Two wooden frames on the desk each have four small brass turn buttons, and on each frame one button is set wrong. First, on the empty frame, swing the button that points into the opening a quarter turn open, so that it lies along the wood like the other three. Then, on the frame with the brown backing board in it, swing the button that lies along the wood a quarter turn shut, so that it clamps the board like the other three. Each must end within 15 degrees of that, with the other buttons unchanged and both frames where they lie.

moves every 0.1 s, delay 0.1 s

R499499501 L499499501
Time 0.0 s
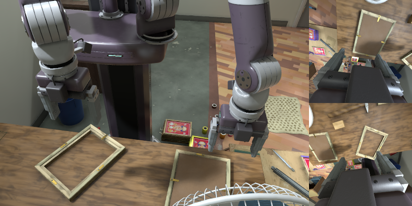C542 R447605350500600500401500517094e425504400 L543629345500600501401499517094e523514380

R497504502 L493502502500501500500
R494511502500500500485 L482507503500502500485
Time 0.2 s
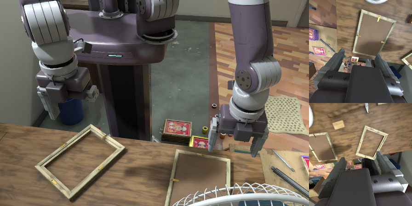C542 R447606350500600500401500517094e425504399 L542630345500600501401499517094e523514379

R487520504500499500500 L466512506500504500500
R479526505500498500470 L451514509500507500474
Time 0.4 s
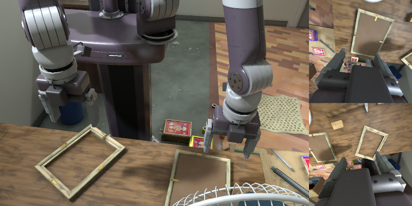C542 R445610350500600500401500516079e424506398 L535632346500600501402499520079e520515378

R474529506 L443514512499508500500
R472530507499498500479 L440514515499508500484
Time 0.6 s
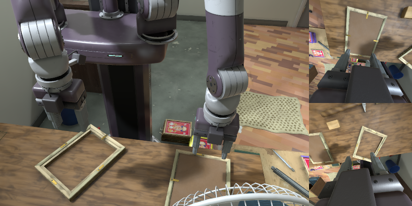C542 R439616351500600500401500515059e423508395 L523636348500600501403500525063e513515376

R470529508499498500500 L440514518500508500500
R470528508500498500479 L442514521500508501485
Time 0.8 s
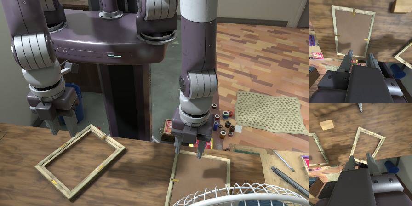C542 R433623353500600500401500513038e421510393 L511639351501600501405501531047e506515375

R471528507500498500500 L443513523500509501500
R470529507500497500483 L443514525500509501485
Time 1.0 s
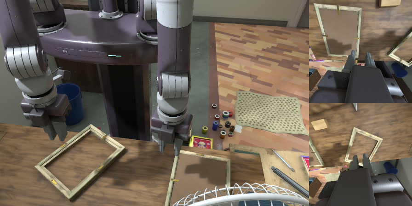C542 R427630354500600500401500512017e418513390 L499642356501600501407500537032e497517374

R470528507 L444514527499508501500
R471528507499498500500 L445515529499508501500
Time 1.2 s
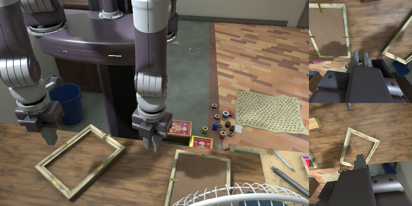C542 R420636355501600500401501510000e415516386 L487645361500600500410500543017e488518374

R471529508499498501500 L446515532500508500500
R472529507500498501500 L449515533500508500500
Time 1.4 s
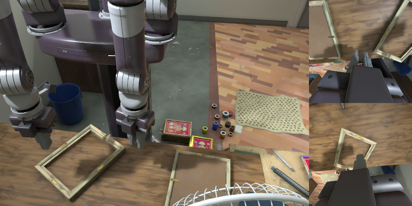C542 R414642357500600500400500509000e411520383 L476649368500600500412500548017e477521374

R473529506500498500500 L450516533500509500500
R474530506500498500500 L452517535500508501500e450517521
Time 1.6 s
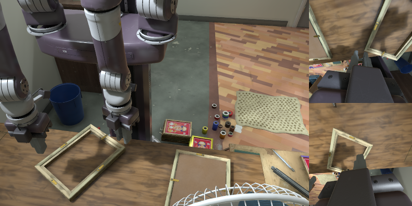C542 R408649358500600501400500507000e407525380 L465652376501600500416501554017e466525379

R477529505 L457518534500507502500
R481527505499498501500 L463519531500507502500
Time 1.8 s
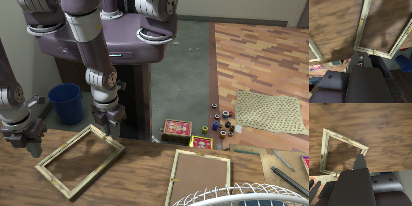C542 R403656359501600501400500506000e403531377 L456656383501600500418501558017e455529383

R487522504 L474519524500505501500
R494516502 L485517515501503501500
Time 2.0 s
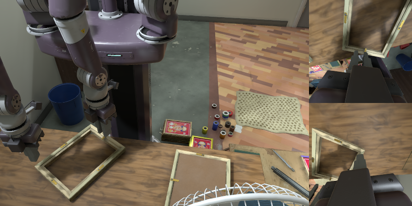C542 R400661360500600500400500504000e401536375 L450660388501600499421501561017e448533388

R498510501500500500500 L493512507
hold
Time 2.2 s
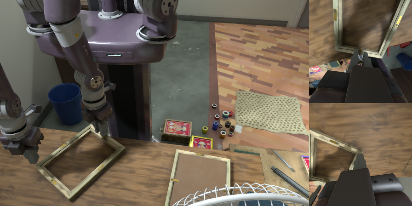C542 R399664360500600500400500504000e400538375 L448663390501600500422501562017e446536389

hold
hold
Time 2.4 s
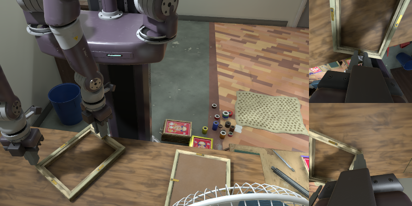C542 R399664360500600500400500504000e400538375 L448664390501600500422500562017e446536389

hold
hold
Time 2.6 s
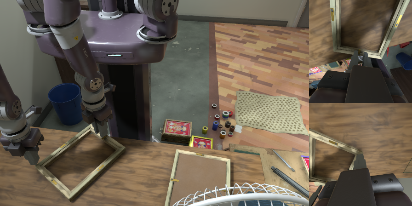C542 R399664360500600500400500504000e400538375 L448664390500600500422500562017e446536388

hold
R501499501 L501499501
hold
R501498501
hold
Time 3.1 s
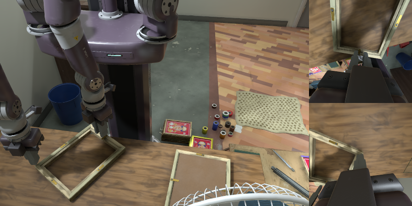C542 R399664360500600500400500504000e400538375 L448664390500600500422500562017e446536388

hold
R501503500 L502502502
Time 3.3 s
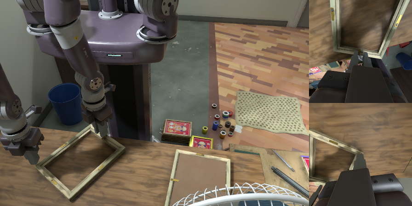C542 R399663360500600500400500504000e400538375 L448664390500600500422500562017e446536388

R501506500 L504505503
R501507500 L504507504
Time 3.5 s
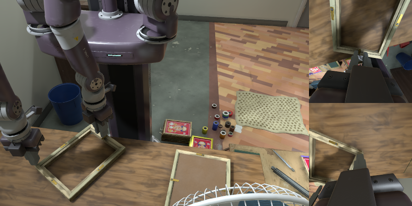C542 R399665360500600500400500504000e400539374 L449665390500600500422500562017e446537388

R501508500 L504509504
R501508500 L503508503
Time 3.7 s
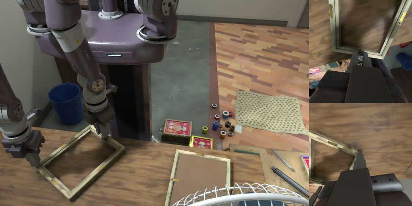C542 R399667360500600500400500504000e400541374 L450667391500600500422500562017e445539388

R500506500 L502506501
R500507501 L501506501
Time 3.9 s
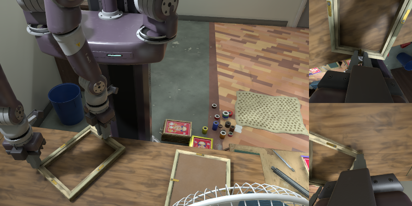C542 R399668360500600500400500504000e400543373 L450668391500600500422500562017e445541388

R501509501 L501507501
R501507501 L500504501
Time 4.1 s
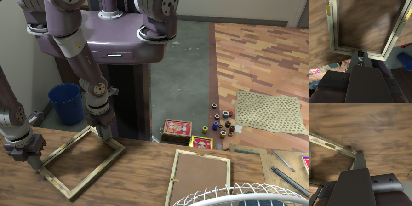C542 R399669360500600500400500504000e400543373 L450670391500600500422500562017e445543387

hold
hold
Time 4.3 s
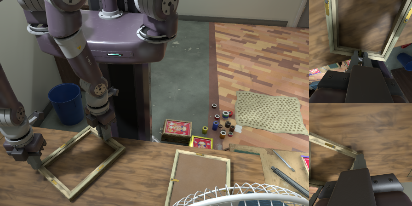C542 R399669360500600500400500504000e400544373 L450670392500600500422500562016e445543387

R501506501 L501501500500501500496
R501504501 L501501499500501500493
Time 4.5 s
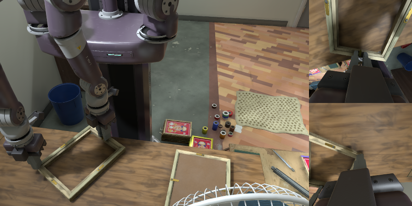C542 R399669360500600500400500504000e400544373 L450670392500600500422500562013e445543387

L501501499500500500500
hold
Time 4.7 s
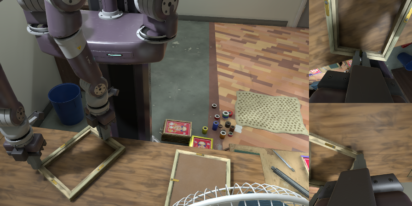C542 R399669360500600500400500504000e400543373 L450670391500600500422500563009e445543387

hold
L501500500499505500500
L500500500499512500500
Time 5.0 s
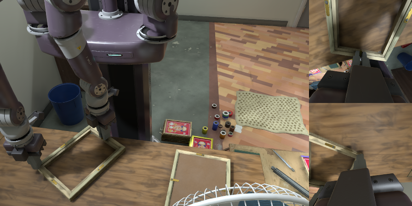C542 R399669360500600500400500504000e400543373 L450670391500600500422500563009e445543387

L500500501500522500500
L500500501500531500500
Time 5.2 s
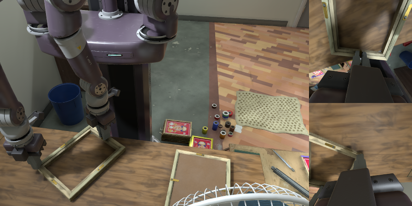C542 R399669360500600500400500504000e400543373 L450670391500600500430500571010e445543387

L500500502500537500497
L500500503500540500500
